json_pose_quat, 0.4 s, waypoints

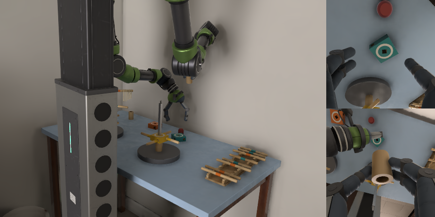R 491 92 350, -2 5 -100, 47 -88 -5, 24, tips 0 -21 145, 12 21 146, -12 20 146. L 488 161 111, -4 -16 -99, 54 -83 11, 81, tips 0 50 146, 12 -49 147, -12 -49 146. Base. Camera -593 -967 582, 63 73 -26, 76 -65 4
{"right": {"position": [0.491, 0.092, 0.350], "rotation": [0.027, -0.969, -0.244, 0.004], "gripper": 0.024, "thumb": [0.000, -0.021, 0.145], "index": [0.012, 0.021, 0.146], "middle": [-0.012, 0.020, 0.146]}, "left": {"position": [0.488, 0.161, 0.111], "rotation": [0.071, 0.956, 0.281, -0.041], "gripper": 0.081, "thumb": [0.000, 0.050, 0.146], "index": [0.012, -0.049, 0.147], "middle": [-0.012, -0.049, 0.146]}, "base": [0.000, 0.000, 0.000]}

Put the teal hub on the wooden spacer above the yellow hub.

{"right": {"position": [0.408, 0.060, 0.344], "rotation": [0.020, -0.983, -0.084, 0.160], "gripper": 0.009, "thumb": [0.000, -0.015, 0.143], "index": [0.012, 0.013, 0.144], "middle": [-0.012, 0.017, 0.145]}, "left": {"position": [0.492, 0.169, 0.094], "rotation": [0.136, 0.844, 0.486, -0.180], "gripper": 0.082, "middle": [-0.012, -0.048, 0.147]}}
